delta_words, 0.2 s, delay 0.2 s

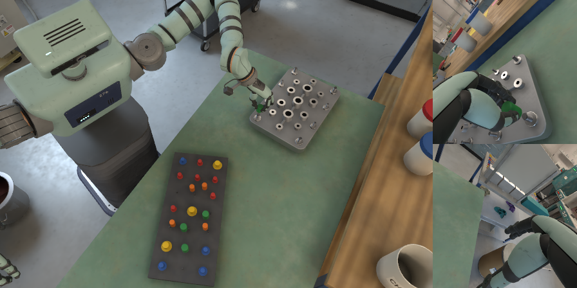R -374 573 114, 0 100 0, 51 0 -86, 81, tips 13 -10 103, 18 89 104, 3 90 105. L 151 807 623, 2 100 -1, -97 2 24, 9, tips 14 -29 104, 21 -50 105, 5 -52 105. Base. Camera 908, 1 86 51, 100 -1 0

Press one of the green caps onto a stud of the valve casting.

R right 0 tipaway 0t500500500 L left 3 down 20 tipright 3 close 9t503481492i497511496m500511495 B500500500
